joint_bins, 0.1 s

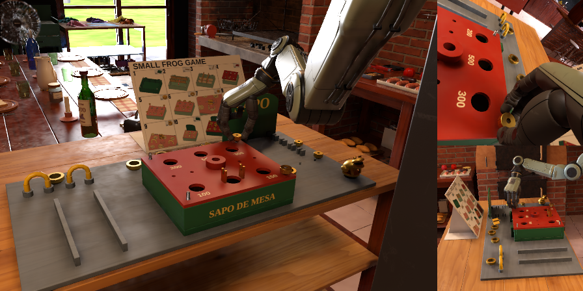R joints 16 38 63 37 -99 -84, 693 -48 116, 0 0 -100, 27 96 0, 19, tips 19 37 149, 31 75 150, 8 75 150, -13 49 76. Torso joints 830. Base. Camera -285 308 522, 88 -27 -39, -28 -96 3

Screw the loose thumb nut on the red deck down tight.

127 118 146 122 139 156 10 128 128 128 128 128 128 128 128 128 128 128 127 128 128 128 128
